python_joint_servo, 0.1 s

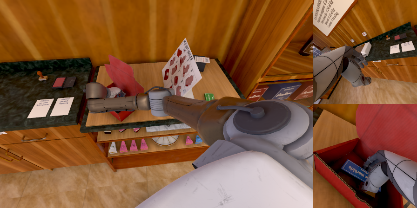R joints 52 18 -62 60 20 -93 115, 745 -195 45, 2 -3 -100, 43 -90 4, 42, tips 13 19 134, 25 77 136, 6 78 135, -12 78 131. L joints 10 74 6 132 51 -78 47, 562 454 401, 21 1 -98, -97 -9 -21, 40, tips 14 -22 134, 25 -79 136, 6 -78 135, -11 -79 132. Torso joints 917. Base. Head -36 50. Camera 118 -43 723, 52 -38 -76, -59 -81 0
right.servo_j([0.899, 0.323, -1.081, 1.043, 0.343, -1.619, 2.012])
right.gripper.move(0.042)
right.move_thumb(0.013, 0.019, 0.134)
right.move_index(0.025, 0.077, 0.136)
right.move_middle(0.006, 0.078, 0.135)
right.move_ring(-0.012, 0.078, 0.131)
left.servo_j([0.176, 1.285, 0.097, 2.305, 0.898, -1.359, 0.824])
left.gripper.move(0.040)
left.move_thumb(0.014, -0.022, 0.134)
left.move_index(0.025, -0.079, 0.136)
left.move_middle(0.006, -0.078, 0.135)
left.move_ring(-0.011, -0.079, 0.132)
torso.move(0.917)
base.move(0.000, 0.000, 0.000)
head.move(-0.634, 0.866)

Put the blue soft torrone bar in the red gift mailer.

right.gripper.move(0.055)
right.move_thumb(0.012, 0.013, 0.134)
right.move_index(0.025, 0.086, 0.136)
right.move_middle(0.006, 0.086, 0.135)
right.move_ring(-0.012, 0.086, 0.131)
left.move_thumb(0.013, -0.022, 0.134)
left.move_index(0.024, -0.079, 0.135)
